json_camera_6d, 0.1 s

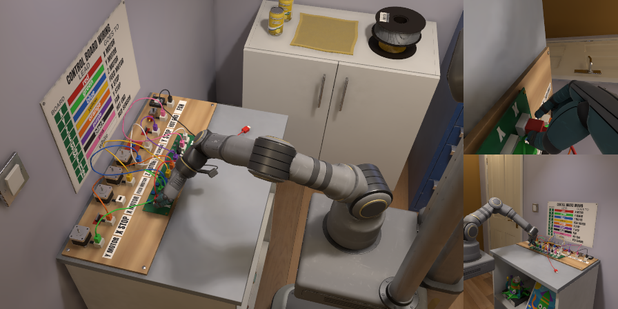R -204 127 1320, -62 40 68, -31 67 -67, 11, tips 8 25 103, 12 58 106, 5 37 53. Base. Camera 1960, 0 -68 -74
{"arm": {"position": [-0.204, 0.127, 1.320], "rotation": [0.726, 0.624, 0.290, -0.307, 0.671, -0.675], "gripper": 0.011, "thumb": [0.008, 0.025, 0.103], "index": [0.012, 0.058, 0.106], "middle": [0.005, 0.037, 0.053]}, "base": [0.000, 0.000, 0.000]}

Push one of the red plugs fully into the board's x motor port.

{"arm": {"position": [-0.189, 0.110, 1.292], "rotation": [0.726, 0.623, 0.292, -0.304, 0.671, -0.677], "gripper": 0.011, "thumb": [0.007, 0.024, 0.103], "index": [0.012, 0.058, 0.106], "middle": [0.005, 0.038, 0.053]}, "base": [0.000, 0.000, 0.000]}
